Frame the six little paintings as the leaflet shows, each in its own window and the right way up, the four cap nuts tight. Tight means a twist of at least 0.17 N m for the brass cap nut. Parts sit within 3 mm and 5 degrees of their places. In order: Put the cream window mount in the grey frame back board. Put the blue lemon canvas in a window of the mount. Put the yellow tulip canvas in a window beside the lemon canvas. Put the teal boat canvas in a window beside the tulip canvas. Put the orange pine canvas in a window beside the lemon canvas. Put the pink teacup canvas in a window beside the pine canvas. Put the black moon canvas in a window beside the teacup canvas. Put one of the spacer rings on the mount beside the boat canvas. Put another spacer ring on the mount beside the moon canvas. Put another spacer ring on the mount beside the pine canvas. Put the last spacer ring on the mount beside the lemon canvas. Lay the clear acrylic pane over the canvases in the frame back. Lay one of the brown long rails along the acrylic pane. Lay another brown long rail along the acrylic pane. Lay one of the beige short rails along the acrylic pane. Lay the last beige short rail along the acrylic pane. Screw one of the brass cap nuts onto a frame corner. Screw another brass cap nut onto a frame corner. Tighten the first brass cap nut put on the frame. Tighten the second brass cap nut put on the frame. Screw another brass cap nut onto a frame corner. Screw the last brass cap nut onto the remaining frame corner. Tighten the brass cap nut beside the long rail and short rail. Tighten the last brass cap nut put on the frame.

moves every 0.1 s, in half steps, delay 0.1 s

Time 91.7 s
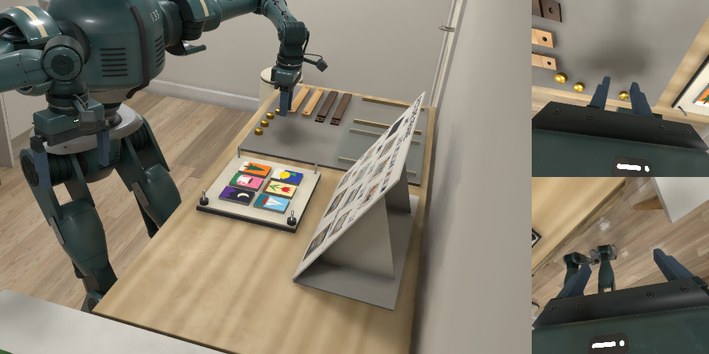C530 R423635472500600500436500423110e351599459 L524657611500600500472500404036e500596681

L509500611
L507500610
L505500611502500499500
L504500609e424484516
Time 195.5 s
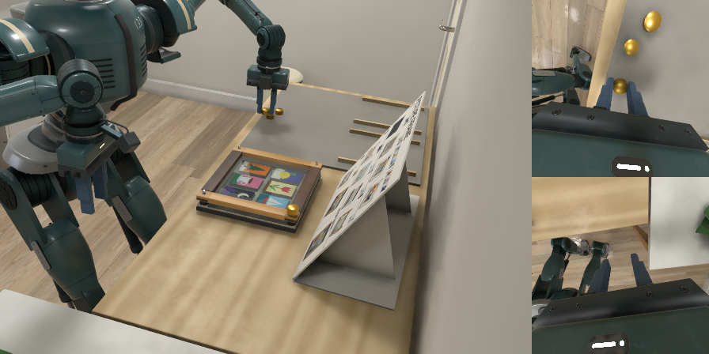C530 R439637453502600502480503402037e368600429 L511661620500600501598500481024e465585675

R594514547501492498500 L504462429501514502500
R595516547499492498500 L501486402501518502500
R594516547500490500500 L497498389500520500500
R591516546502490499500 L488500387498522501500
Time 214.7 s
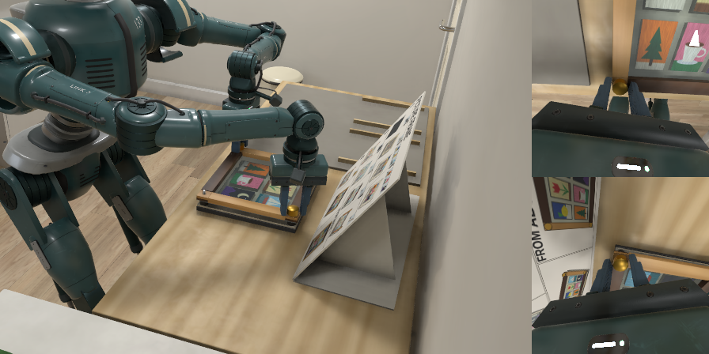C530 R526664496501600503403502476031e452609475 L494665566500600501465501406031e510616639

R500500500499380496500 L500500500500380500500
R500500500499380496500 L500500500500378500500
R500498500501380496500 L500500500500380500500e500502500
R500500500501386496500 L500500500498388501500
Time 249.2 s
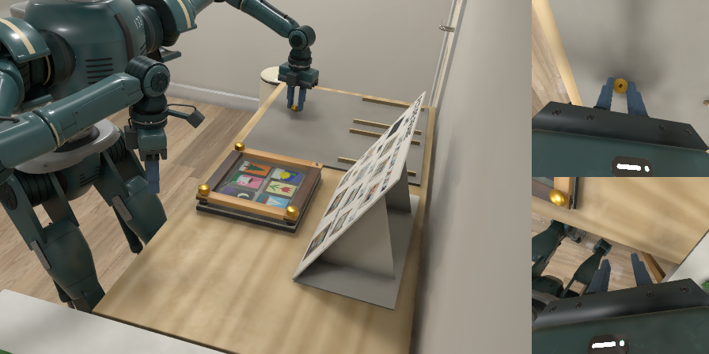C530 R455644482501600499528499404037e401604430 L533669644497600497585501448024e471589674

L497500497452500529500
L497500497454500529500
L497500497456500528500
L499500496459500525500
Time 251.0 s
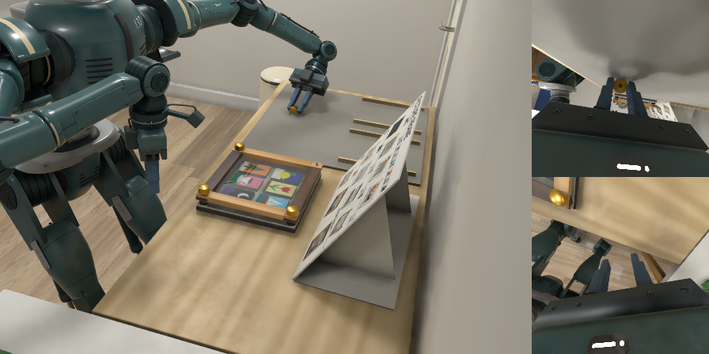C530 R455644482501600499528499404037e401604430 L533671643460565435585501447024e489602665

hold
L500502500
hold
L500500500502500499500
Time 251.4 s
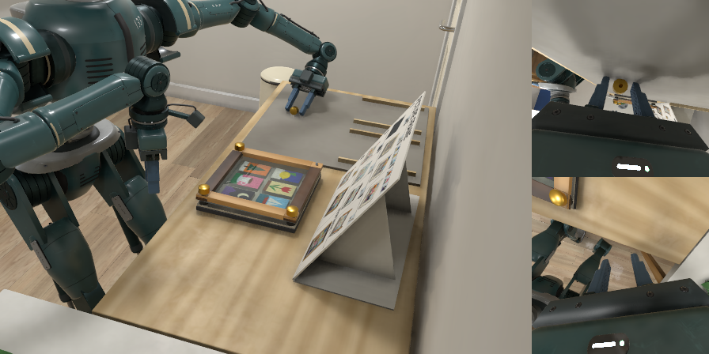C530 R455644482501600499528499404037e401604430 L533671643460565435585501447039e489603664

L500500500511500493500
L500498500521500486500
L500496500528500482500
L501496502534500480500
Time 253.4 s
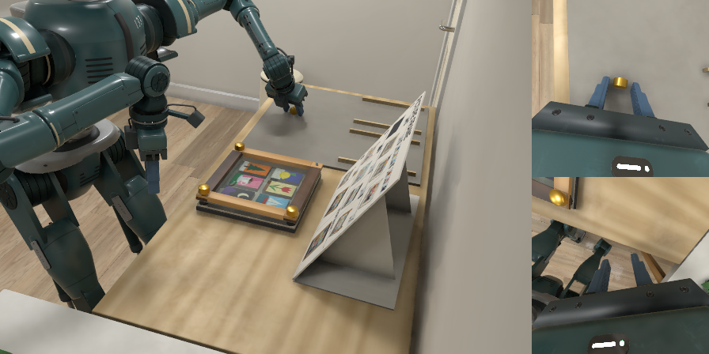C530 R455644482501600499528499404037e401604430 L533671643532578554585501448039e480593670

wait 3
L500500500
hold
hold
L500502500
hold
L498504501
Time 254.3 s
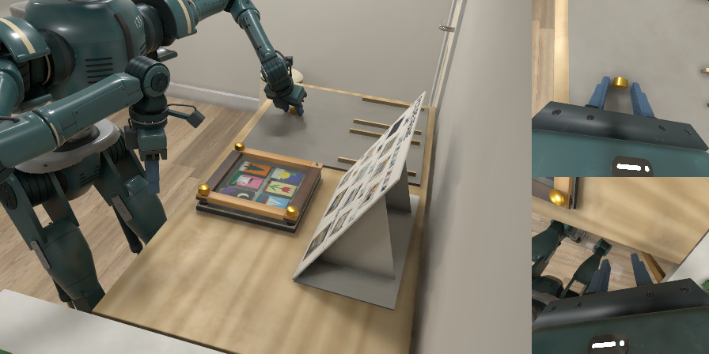C530 R455644482501600499528499404037e401604430 L533671643533576555585501448039e481594670

L498504501500502500462
hold
hold
hold
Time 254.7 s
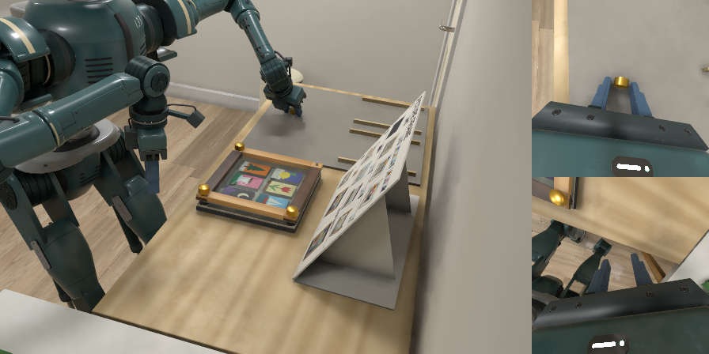C530 R455644482501600499528499404037e401604430 L533672643534576555585501447029e481594670

hold
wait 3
L500496500
L500492500499500502500
L500492500489500507500
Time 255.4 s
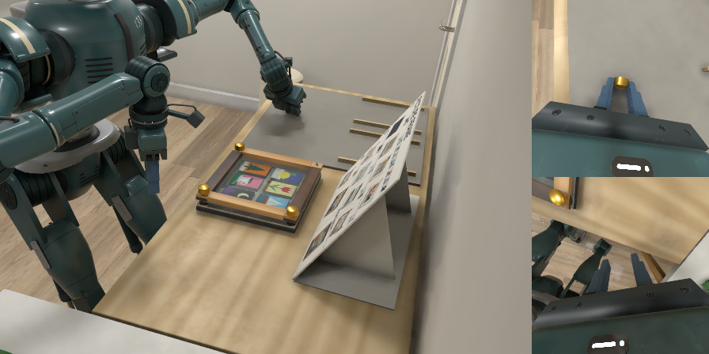C530 R455644482501600499528499404037e401604430 L533672643534576555585501447024e481594670

L499494498480500512500
L499496498472498518500
L498498499466500521500
L499498498461500523500
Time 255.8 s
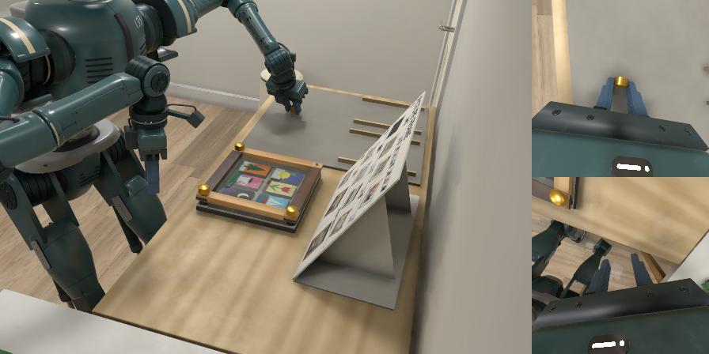C530 R455644482501600499528499404037e401604430 L532670643526586545585501448024e477590672

L498498499457500526500
L499498498454500529500e479498508
L499498498452500529500
L498498499450500530500
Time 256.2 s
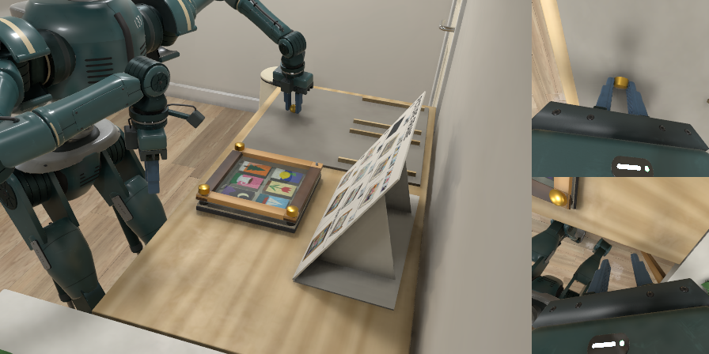C530 R455644482501600499528499404037e401604430 L532670643508598516585501447024e471587674

L498498499450500530500
L499498496450500530500
L499498496452500529500
L497500497454500531500
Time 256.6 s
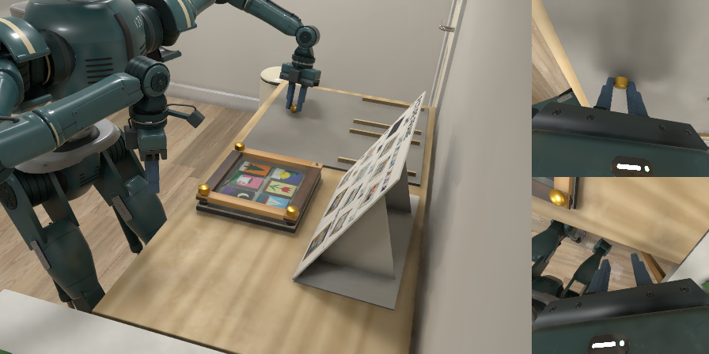C530 R455644482501600499528499404037e401604430 L532669643486597479585501447024e472590673

L499502496456500528500
L501500498459500524500
L500500500464500522500
L498502501470500520500
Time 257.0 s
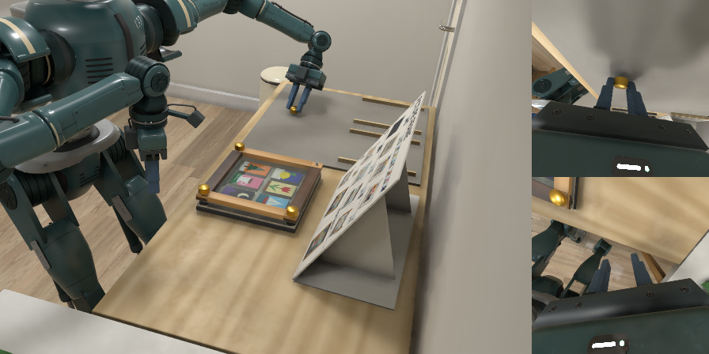C530 R455644482501600499528499404037e401604430 L532669642468580449585501447024e481596670

L498504499475500515500
L499504498486500508500
L500504500
hold
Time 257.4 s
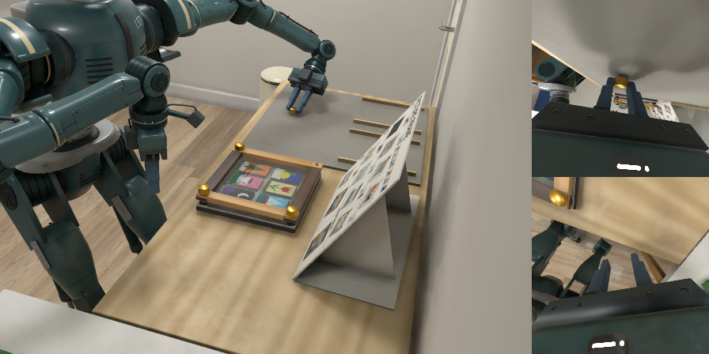C530 R455644482501600499528499404037e401604430 L532670642460565435585500447024e488601666

hold
hold
L500504500
L500506500498500501500
L500506500
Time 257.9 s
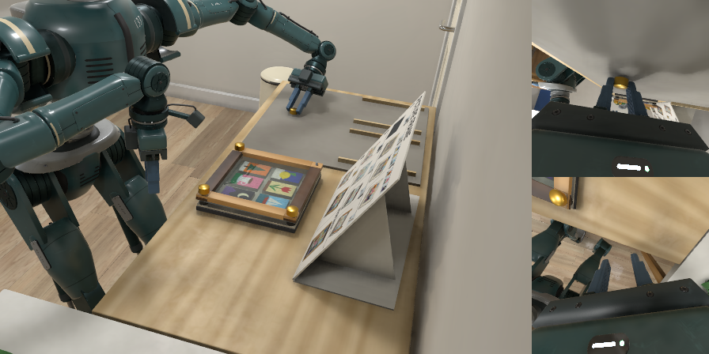C530 R455644482501600499528499404037e401604430 L532671642460565436585501447024e488601665

L500504500501500502514
hold
L500504500500500500500
hold
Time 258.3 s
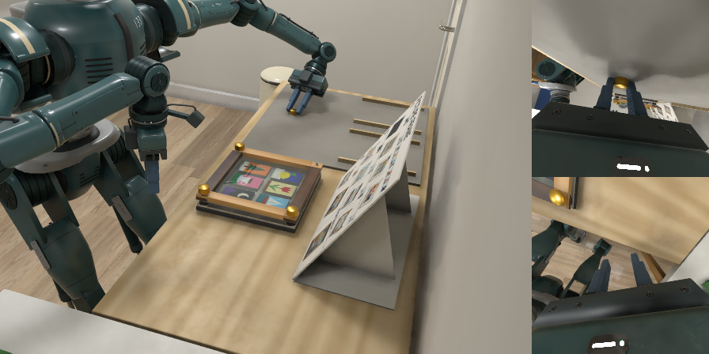C530 R455644482501600499528499404037e401604430 L532671642459564435585501447024e489602665

hold
hold
hold
hold
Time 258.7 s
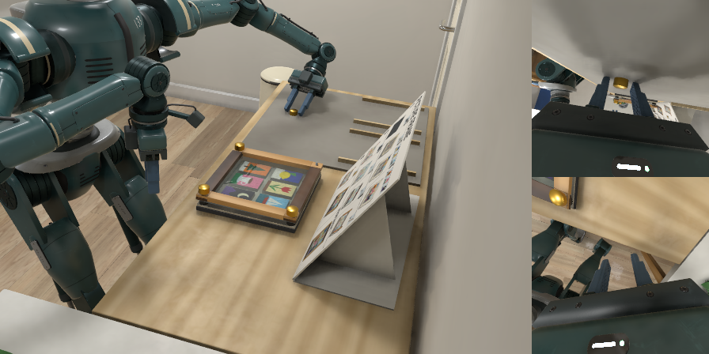C530 R455644482501600499528499404037e401604430 L532671642459564435585501447038e489602665

L498502501502500499500
L500500500511500495500
L501498502520500488500
L501496502528500482503
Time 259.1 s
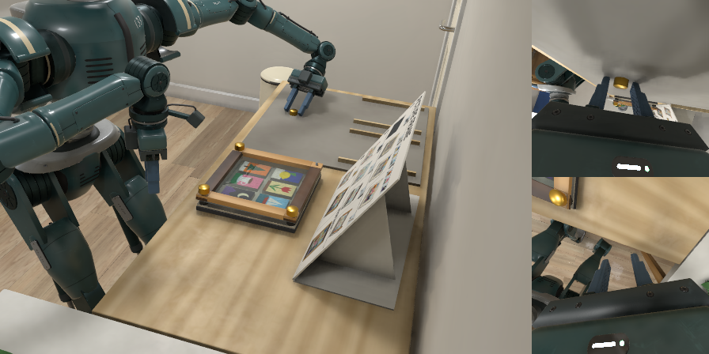C530 R455644482501600499528499404037e401604430 L532671642461568438585501447038e488601666

L501498502534500479500
L501498502537500477500
L502498501539500477500e458476520
L503498503541500475500
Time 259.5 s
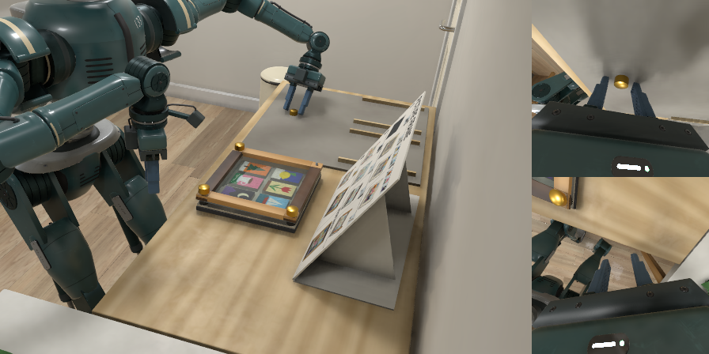C530 R455644482501600499528499404037e401604430 L532671643473587459585501447041e479594671

L503500503541500475500
L503500503537500476500
L502498501534500479500
L501498504528500482500
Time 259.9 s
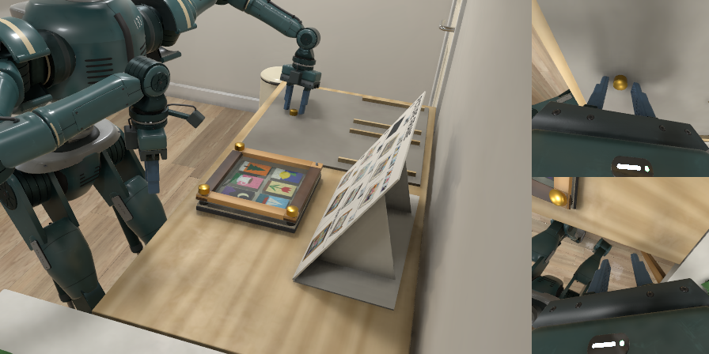C530 R455644482501600499528499404037e401604430 L532671643491599486585501448041e472590673

L501498502523500486500
L501500502514500492500
L502500499505500497500
hold
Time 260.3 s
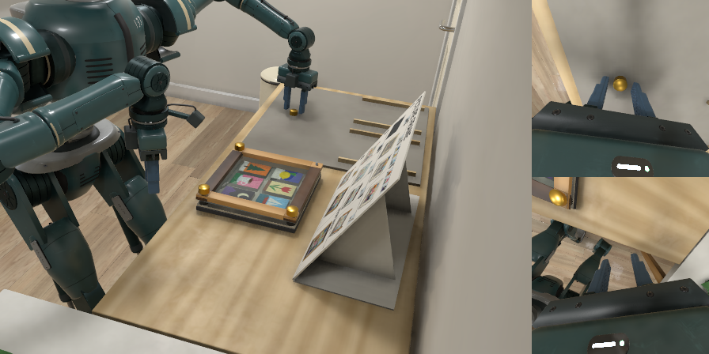C530 R455644482501600499528499404037e401604430 L533671643499600501585501448041e471588674

L500500500
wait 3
L498508501
L496514501
L498514501
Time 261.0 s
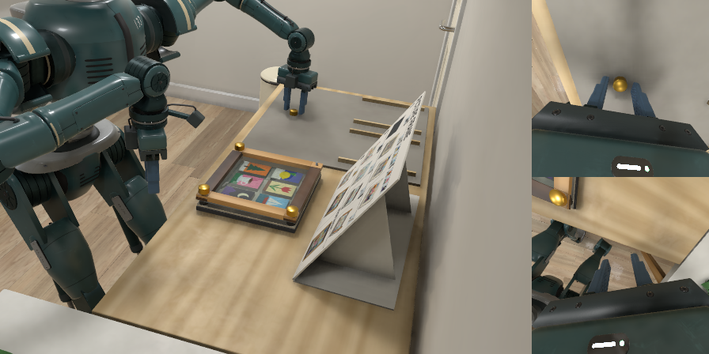C530 R455644482501600499528499404037e401604430 L532672643500600500585501448041e471588674

L500508500
L500504500
hold
hold
L500500500501500502460
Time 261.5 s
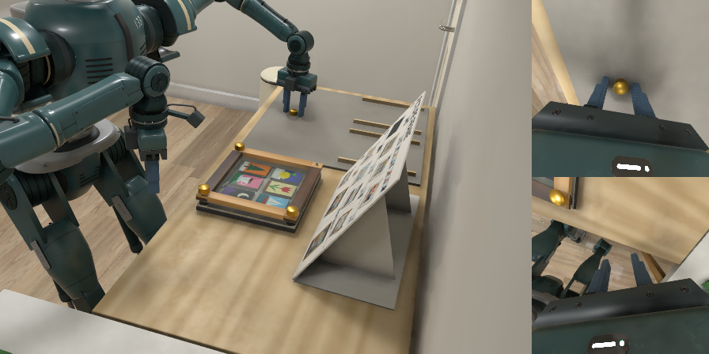C530 R455644482501600499528499404037e401604430 L532673644500600500585501448041e471588674

hold
hold
hold
hold
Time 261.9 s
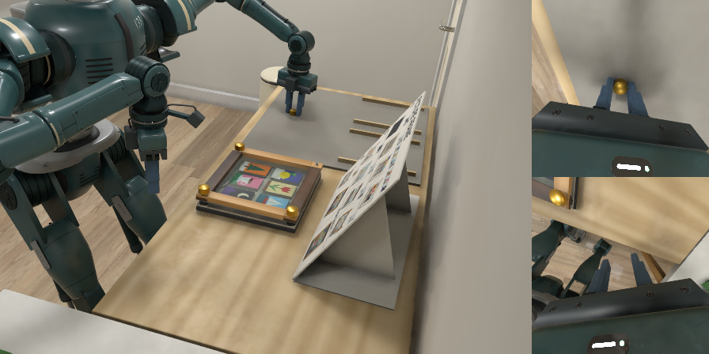C530 R455644482501600499528499404037e401604430 L532673644499600501585501448024e472588673

hold
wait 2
R518506522500490500500 L498470501e485500506
R537512546500480500500 L498436501
R549516566500472500500 L502412499
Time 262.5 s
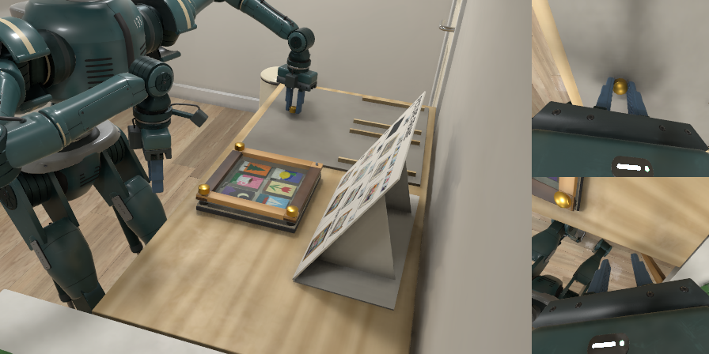C530 R458645485501600499533499406037e404604431 L532669644499600501585501448024e471588674

R555518572500468500500 L502408491500498500500
R560518575500468500500 L504428462500494500500
R560518575500468500500 L506458430500490500500
R555522572500470500500 L510482406500486500500
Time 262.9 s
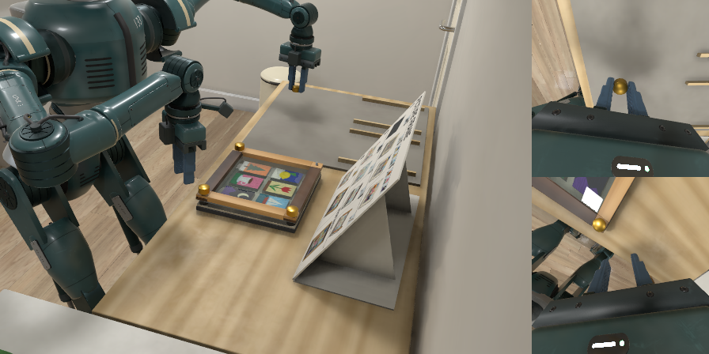C530 R470649500501600499554499416037e422606440 L533652638499600501587501450024e468587675

R548526562502474499500 L511494395500484500500
R529534538502484499500 L512500389498482501500
R512538515499492498500 L512502389498482501500
R503526503 L510500390500482500500
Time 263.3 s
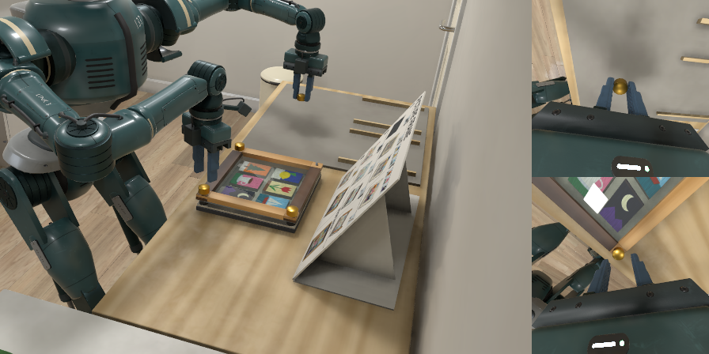C530 R478656511501600499567499426037e435610450 L535651613499600500593501463024e485596667

L512498391500482500500
L512500391500482500500
L510500392500484500500e570540427
L510500392499484498500e566528420
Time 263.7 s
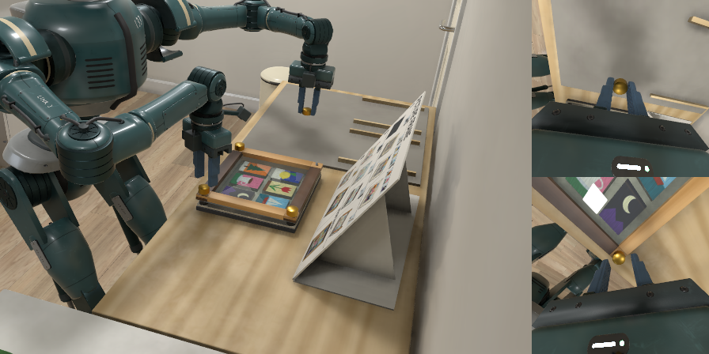C530 R478657511501600499567498426037e435610450 L537651592499600501597502474024e498604657

L512500391499482498500e560528414
L510500392500482500500e553526411
L510500390498482501500
L511500395499484498500
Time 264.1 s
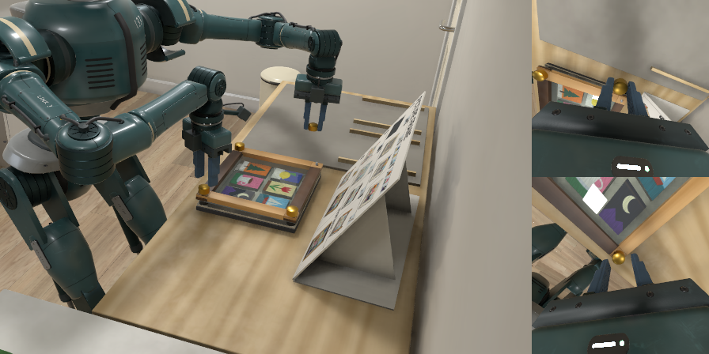C530 R478657511501600499567498426037e435610450 L540651569499600501599501487024e511611638

L509506404500486500500
L506520436500490500500
L502532470
L500524492
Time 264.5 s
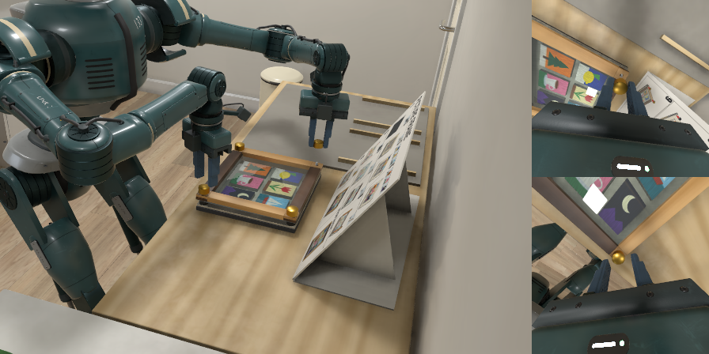C530 R478657511501600499567498426037e435610450 L542654551499600501600501496024e517614620

hold
hold
L501500502
hold
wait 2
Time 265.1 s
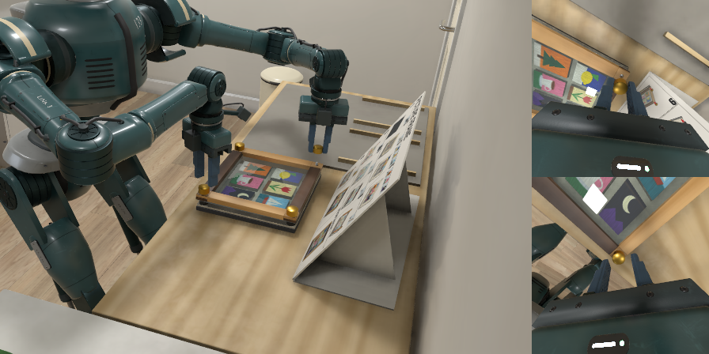C530 R478657511501600499567498426037e435611450 L542656551499600501600501496024e517615620

R496510501 L502516501500498500500
R492522502 L504532501
R494528502 L504536501
R498524501 L502528499499500498500
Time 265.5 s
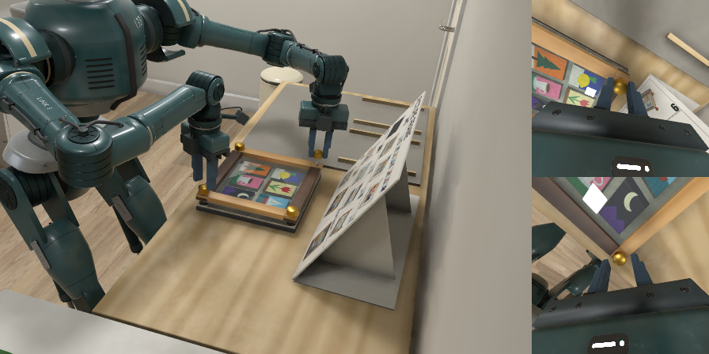C530 R477660511501600499567498426037e434612450 L542660551499600501600501497024e517616620

R500516500 L500522500
R500510500 L500516500
hold
hold
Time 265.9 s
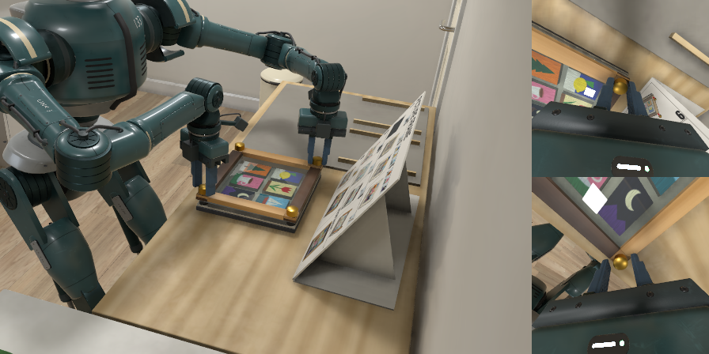C530 R477663511501600499567498426037e434614450 L542664551500600501600500497024e516618620

hold
L501504498
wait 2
R502502499502550499482 L501504498500548500505
R502502499502598499500 L501504498500598500500
R500502500502618499500 L501504498500618500500e502488501
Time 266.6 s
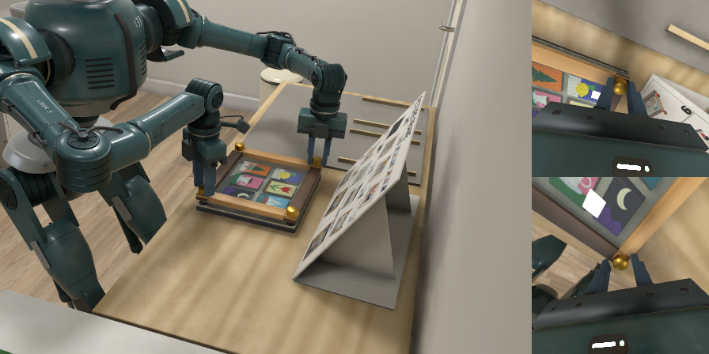C530 R477664511501600499537499407037e434615450 L542664551500600501593501463024e516618620

R500502500502618499500 L501504498500620500500
R500502500502618499500 L501504498500620500500
R499502498501620502500 L501504498498620501500
R502500499500620500500 L501504498500620500500
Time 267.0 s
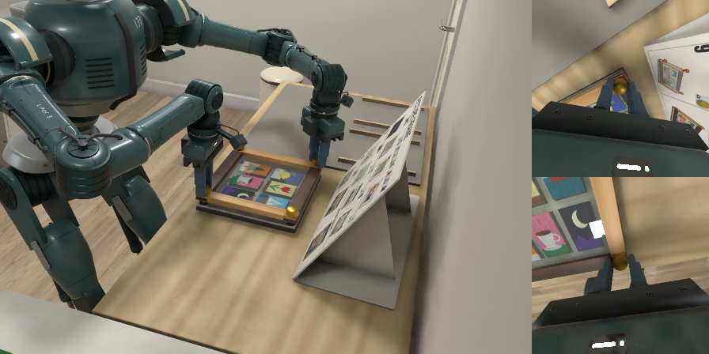C530 R477664512501600499452500412025e433618451 L542664551500600501531501405024e517616621

R502500499502620499500e500500500 L499504498500620500500e502488499
R501500498501618498500 L499504498500620500500
R501500498499618498494 L500504500501620502500
R501500498500620500500e498508501 L500504500501620502500
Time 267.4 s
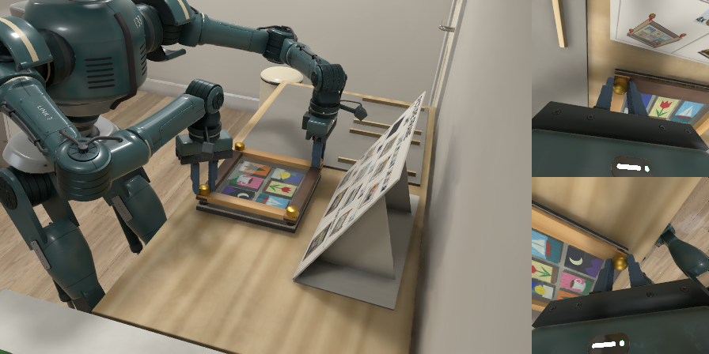C530 R477664512501600499404501471024e433619451 L542664551500600501456500410024e517614621

R499500498502620499500e501488498 L500504500500620500500
R499500498499618498500 L500504500500620500500
R499500498500618500500 L502504499500620500500
R499500498500620500500e498504499 L502504499500620500500
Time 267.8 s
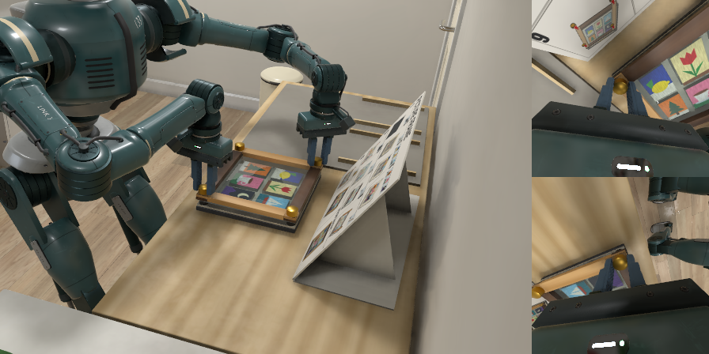C530 R477664512501600499417501555024e433619451 L542664551500600501403500477024e517613621

R499500498500620500500e501490498 L502504499500620500500
R499500498502620499500 L502504499500620500500
R499500498502618499500 L502504499500620500500e502490499
R500500500500618500500e501492498 L502504499500618500500
